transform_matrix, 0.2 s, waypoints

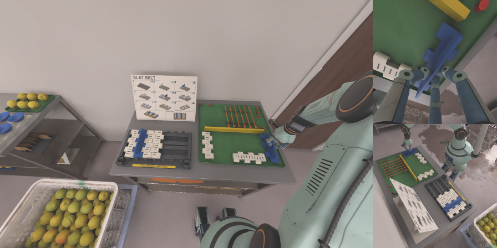R 410 -274 852, 0 0 -100, -2 -100 0, 2, tips 0 -12 146, 6 5 145, -6 4 146. Base. Head 2 53. Camera 48 213 1498, 61 2 -79, 4 -100 0
matrix: 1.000 -0.021 0.005 0.410 -0.021 -1.000 0.004 -0.274 0.004 -0.005 -1.000 0.852; gripper: 0.002; thumb: 0.000 -0.012 0.146; index: 0.006 0.005 0.145; middle: -0.006 0.004 0.146
base: 0.000 0.000 0.000
head: 0.040 0.919

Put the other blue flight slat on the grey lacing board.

matrix: 1.000 -0.021 0.005 0.410 -0.021 -1.000 0.004 -0.274 0.004 -0.004 -1.000 0.866; gripper: 0.005; thumb: 0.000 0.005 0.137; index: -0.012 -0.007 0.132; middle: 0.011 -0.008 0.133
